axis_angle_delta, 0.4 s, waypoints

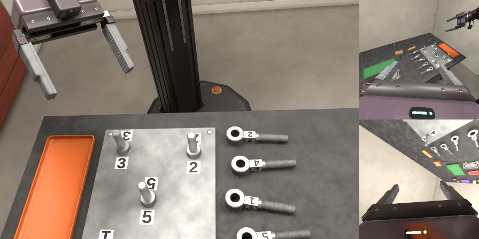R 398 -433 366, 84 -14 -53, -6 94 -33, 110. L 480 100 437, 28 -84 -47, -96 -28 -7, 110. Camera 758 -507 695, -52 29 -80, 61 78 -12

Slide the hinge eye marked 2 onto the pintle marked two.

right position: 0.7 0.5 -0.7; rotation: 0.77 0.32 -0.56 2.8
left position: 0.0 -0.1 0.0
